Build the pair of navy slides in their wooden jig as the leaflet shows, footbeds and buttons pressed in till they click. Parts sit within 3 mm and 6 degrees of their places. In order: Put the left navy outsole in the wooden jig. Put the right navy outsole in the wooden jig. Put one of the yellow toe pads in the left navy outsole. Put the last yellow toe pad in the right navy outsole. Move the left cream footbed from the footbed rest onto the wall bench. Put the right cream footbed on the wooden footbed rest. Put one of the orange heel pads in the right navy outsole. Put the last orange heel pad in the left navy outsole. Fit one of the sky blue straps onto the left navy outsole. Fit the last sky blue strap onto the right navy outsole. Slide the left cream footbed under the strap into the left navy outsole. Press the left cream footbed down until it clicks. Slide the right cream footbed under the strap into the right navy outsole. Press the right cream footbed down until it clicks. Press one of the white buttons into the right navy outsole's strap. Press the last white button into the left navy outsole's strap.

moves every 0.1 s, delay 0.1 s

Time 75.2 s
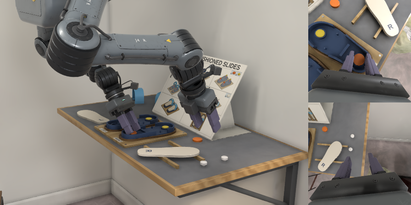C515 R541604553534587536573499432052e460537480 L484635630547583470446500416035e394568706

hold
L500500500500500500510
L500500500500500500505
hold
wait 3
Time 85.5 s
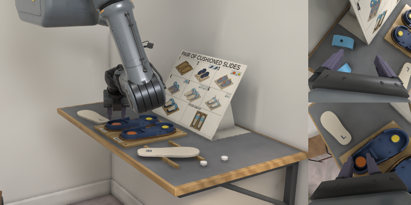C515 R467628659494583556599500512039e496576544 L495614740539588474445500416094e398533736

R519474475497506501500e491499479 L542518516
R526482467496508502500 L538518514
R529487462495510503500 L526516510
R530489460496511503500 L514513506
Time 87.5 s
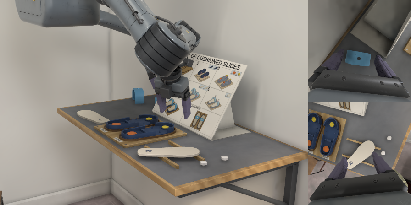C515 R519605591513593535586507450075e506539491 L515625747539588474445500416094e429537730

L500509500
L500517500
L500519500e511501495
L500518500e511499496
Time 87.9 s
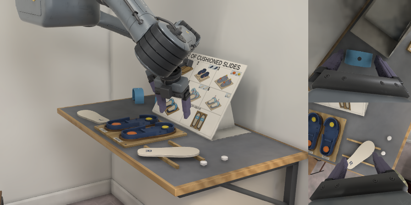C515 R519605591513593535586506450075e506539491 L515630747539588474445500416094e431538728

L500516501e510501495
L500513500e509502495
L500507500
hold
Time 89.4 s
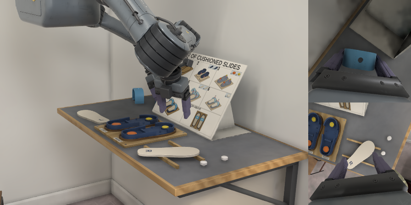C515 R519605591514593535586506449075e506539491 L515636747539588474445500416089e436538726

R501501500499509500500 L489471496500496501500
R500501499498511500500 L480470489500493502500
R500500500498510500500 L470476483500489502500
R500500500499507500500 L464484478500485503500
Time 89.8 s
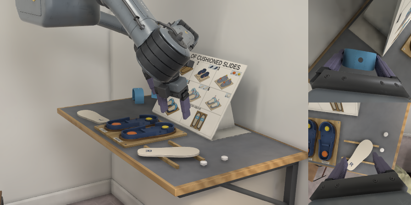C515 R519605590519594530577505437075e507542494 L509624744540589479453500412089e420535733

R500500499499504500500e506500504 L464492472500484503500
Re505498502 L468496468500484502500
L476497465500483501500
L481498462501483501500
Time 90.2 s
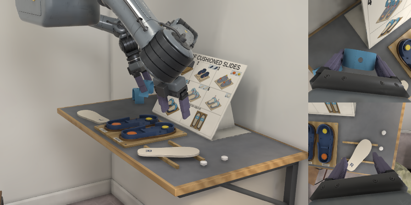C515 R520605590520594528574504433075e509543496 L494620732540591490476499403089e397533736

L488499459501483501500
L492499457500483501500
L496498455500483500500
L499498454501483499500
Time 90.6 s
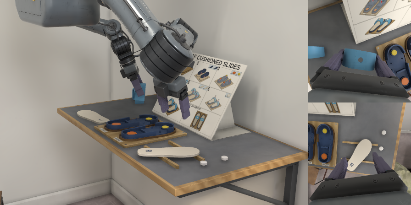C515 R519605590520594528574504433075e509543496 L488619714540591501503500400089e390535734

L502499452501483499500
L502499452500483499500
L503499453501483498500
L502501454501483497500
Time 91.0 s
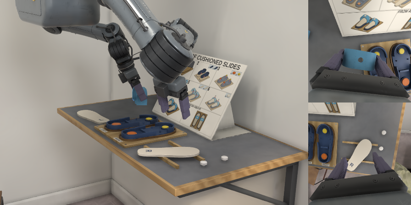C515 R519605590520594528574504433075e509543496 L489619693540591513529501404089e396545729

L502505456501484497500
L502509461501486498500
L502511473501490498500
L501511485500495498500
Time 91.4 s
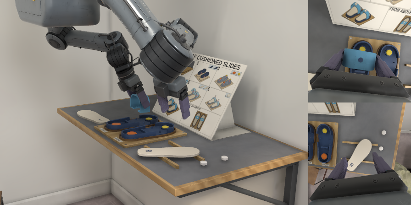C515 R519605590520594528574504433075e509544496 L490621674540589523550500413089e404560717

L500508496500498499500
L500504500
L500502499
hold
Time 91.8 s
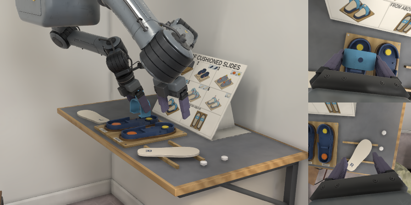C515 R519605590520594528574504433075e509543496 L490624672540588525553500415089e408558718

hold
L499507500499500501500
L498514498499500502500
L499514499499500502500
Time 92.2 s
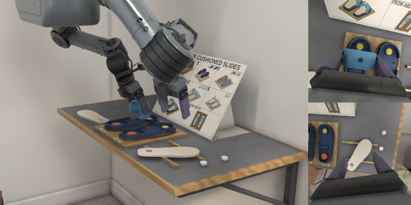C515 R519605590520594528574504433075e509543496 L490627672539589524553500415089e409558718

L500511499
L500510500
L500508500
L500505500
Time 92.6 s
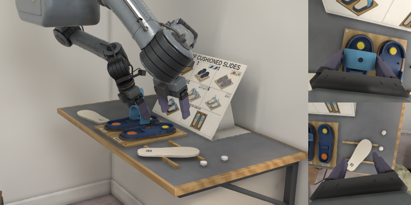C515 R519605590520594528574504433075e509543496 L490632672538589524553500415089e411557719

L500502500
hold
hold
L500500500
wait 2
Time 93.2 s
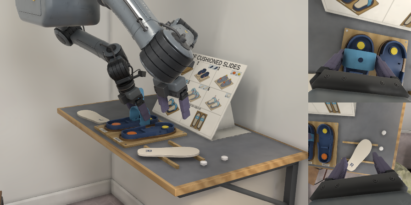C515 R519605590520594528574504433075e509543496 L490632672538589524553500415089e412556720

R500500500
L500500500500500500510
hold
hold
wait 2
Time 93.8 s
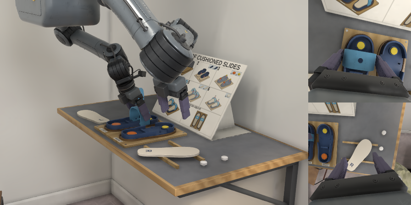C515 R519605590520594528574504433075e509543496 L490632672538589524553500415094e412556720

hold
R500500500500504500500 L500489499
R500500499499508500500e508502508 L500477501500501500500
R500500499498511500500e515504513 L499471508
R502500499498513499500e519503518 L499468516500502500500
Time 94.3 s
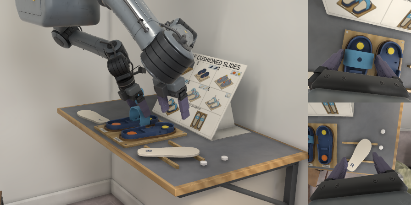C515 R519605590522594526570504429075e510544498 L490627672538589523552500415094e409559717

R501500500499513499500e525495518 L498475523501502500500
R501500500500511499500e531485517 L498486525501502499500e488496505
R501500501500509499500e535480519 L500491525501502499500e491486517
R501500500499509499500e536476523 L500493526500503500500e490483519
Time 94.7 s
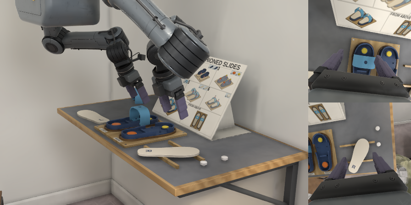C515 R520605590527594521556502417075e521542505 L489617680540589522549500413094e400562713

R500501498499509500500e535475526 L499495527500503500500e487479521
R500501498499508500500e533474529 L498498529500503499500
R500500499499508499500e533474534 L498499530500503499500
R500500499500508499500e527474535 L498500536500504499500
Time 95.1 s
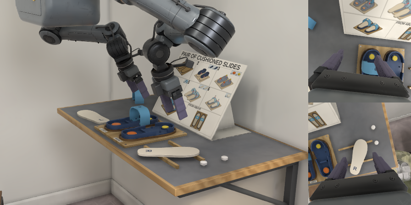C515 R520605590531594516544501410075e536531516 L488615692541589521545500411094e395554722

R501500498499507499500e524476534 L498501545500505499500
R501500498499505499500e516484525 L497502551500505498500
L497502553501506498500
L496503552501506498500
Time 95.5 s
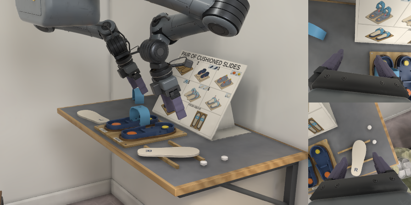C515 R520605589535593513535500406075e546521530 L488615711544588518539499408094e386542729

L497503552500505498500
L497503552500505499500
L498502552501506498500
L498503550501505498500
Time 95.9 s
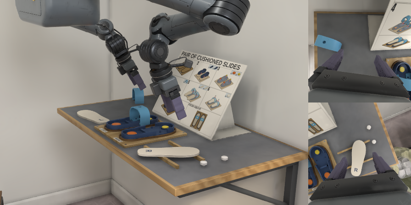C515 R520605589535593512534499406075e546521530 L486616735547587515531499405094e381533733

L497505548501505499500
L497509545501505499500
L498512542501504498500
L498514531501503499500
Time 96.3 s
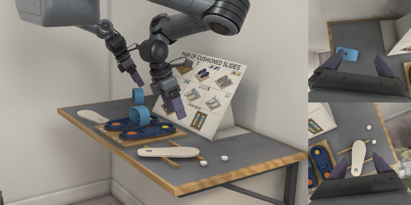C515 R520605589535593512535499406075e546521530 L485619756551586511523500403094e382531734

L499514517
L500510508
L499506502500500499500
L499503501
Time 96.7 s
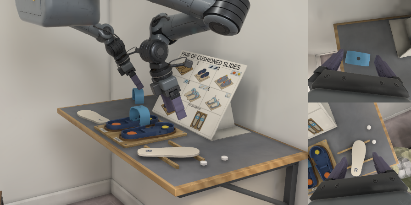C515 R520605589535593512535499406075e546521531 L485624766552585511520500402094e385534734

hold
hold
hold
hold
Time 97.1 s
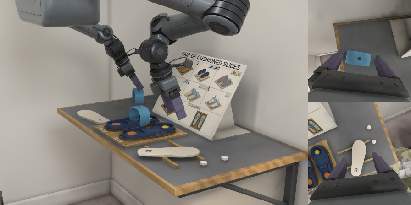C515 R520605589535593512535499406075e546521531 L485625766552584511520500402094e385534734

L500509500
L501517500500500501500
L501520499
L501518500
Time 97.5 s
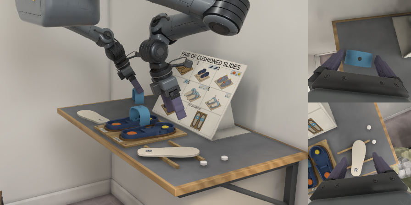C515 R520605589535593512535499406075e546521531 L485630766552585510520500402094e386536733

R500500500 L499516500
L499513500
L500507500
L501502500
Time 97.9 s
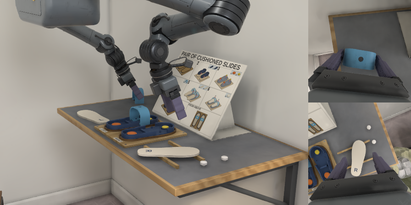C515 R520605589535593512534499406075e546521530 L485636766552585510520500402094e389540731

hold
L500500500500500500490
hold
hold
hold
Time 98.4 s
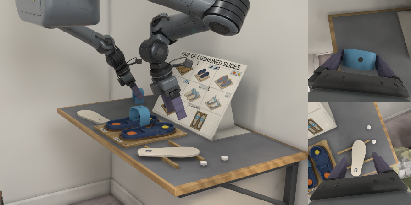C515 R520605589535593512535499406075e546521530 L485636766552585510520500402090e389540731

hold
hold
R500500500500502500500e505494510 L500488500
R500500500500504500500e509488519 L500474499
R500500501500504499500e510488522 L501463496
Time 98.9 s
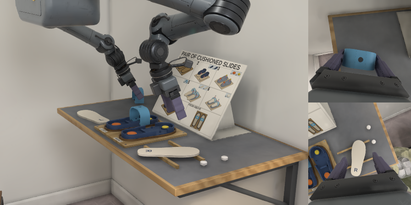C515 R520605589535593512533499406075e547520532 L485635765552585510520500402089e388539732

R501500500500504499500e507490519 L502458489500499500500
Re504494511 L504460479500498500500
R500500499 L506465470500497500500
L507474460499497501500
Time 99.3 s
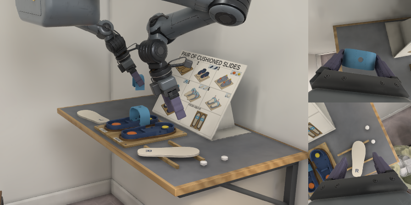C515 R521605589536593510528499404075e550516539 L486617761552585512522501402089e382531735

L508482454499496501500
L510489450500496500500
L510495448500496500500
L509499447500495500500
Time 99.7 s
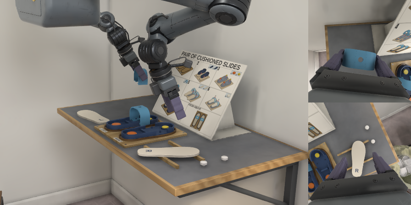C515 R521605589536593510528499404075e550516540 L489608741550585515527501404089e381530735

L509500447500495500500
L510501446499496500500
L510501446499496500500
L510501447500495500500
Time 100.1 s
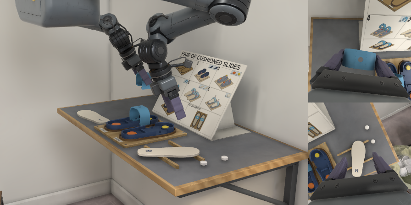C515 R521605589536593510528499404075e550516540 L493608717549585518534500406089e387539732

L510500447500495500500
L510500446500496500500
L509501446500495501500
L509500446500495500500e534546450
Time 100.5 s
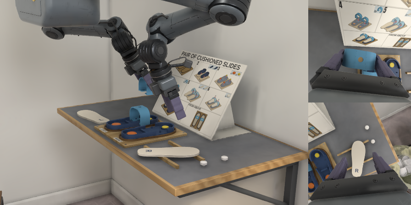C515 R521605589536593510528499404075e550516540 L497608694548585521541500409089e399552724

L511500447500496500500e521553429
L509503448500495500500e511543431
L508506449501495500500e511522457
L508510454501496500500
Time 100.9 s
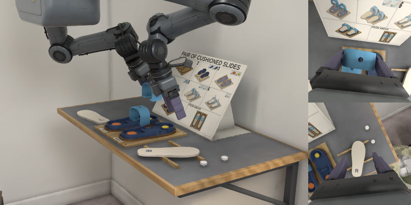C515 R521605589536593510528499404075e550516540 L502608670546585524547499412089e410572697

L508514458500496499500
L507522464
L504528472500498500500
L502525485
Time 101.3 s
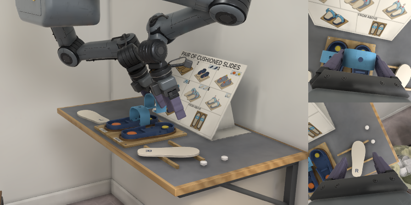C515 R521605589536593510528499404075e550516540 L505615651546584528552500415089e423572694

L501519494
L500512499
L499506500
hold
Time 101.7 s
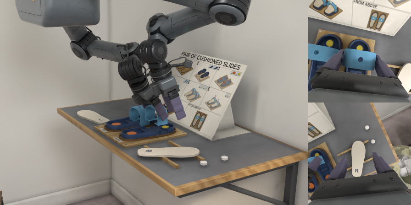C515 R521605589536593510528499404075e550516540 L506624647545584529554500416089e433566698

L500501500
hold
hold
hold
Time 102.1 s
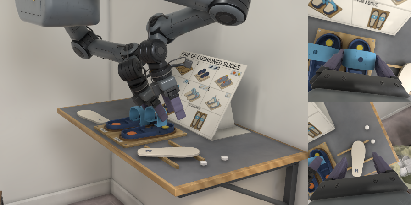C515 R521605589536593510528499404075e550516540 L506624647545585529553500415089e433566698

hold
L500507500
L501513500499500501500
L501512501
L500510500
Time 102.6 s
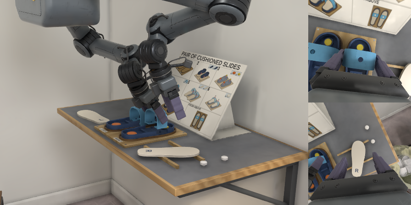C515 R521605589536593510528499404075e550516540 L506627647545585528554500416089e436564700

L499510500
L500509500
hold
hold
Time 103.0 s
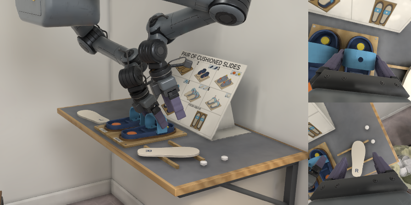C515 R521605589536593510528499404075e550516540 L506632647544585528554500416089e439561701

hold
L500500500500500500510
hold
hold
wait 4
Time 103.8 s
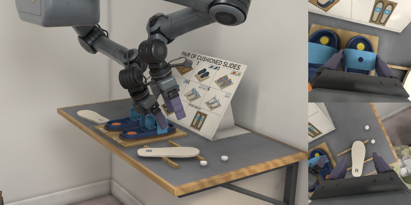C515 R521605589536593510528499404075e550516540 L506632647544585528553500415089e440561701

hold
hold
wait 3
R509501496500498500462e497492477 L500489499
R519502491501496499500e489485450 L499478499499499500500
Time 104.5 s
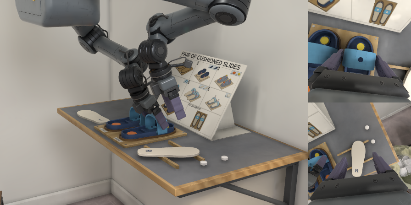C515 R521605589536593510528499404075e550516540 L506632647544585528553500415094e440561701

R527501487501495498500e480486432 L495475501498496500500
R530501486501493498500e470486428 L491476505497493501500e459528474
R534502486502492498500e464485432 L487478510497491502500e454531466
R540502483503491497500e461485440 L483484513496487502500e454526465
